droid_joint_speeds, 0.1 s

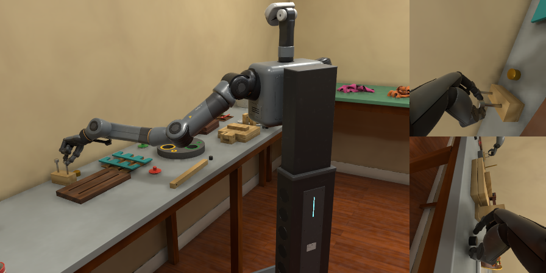R joints 78 -4 121 70 -22 -93 -166, 641 -287 18, 68 10 -73, 5 98 18, 16, tips 15 24 124, 26 69 125, 6 44 75, -13 40 67. L joints -2 52 28 61 18 -38 -11, 379 884 108, -13 59 -79, -90 -41 -17, 6, tips 17 -30 123, 25 -60 124, 6 -45 64, -14 -42 57. Torso joints 747. Base. Camera -1303 942 712, 88 -37 -31, -40 -92 -4

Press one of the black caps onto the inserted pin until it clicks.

[-0.01, 0.01, 0.00, -0.01, 0.00, 0.01, 0.00, 0.79, 0.000, 0.000, 0.000, 0.000, 0.000, 0.000, 0.000, 0.000, 0.000, 0.000, 0.000, 0.000, 0.00, 0.00, 0.00, 0.00, -0.01, 0.00, 0.00, 1.00, 0.000, 0.000, 0.000, 0.000, 0.000, 0.000, 0.000, 0.000, 0.000, 0.000, 0.000, 0.000, 0.001, 0.000, 0.000, 0.00]
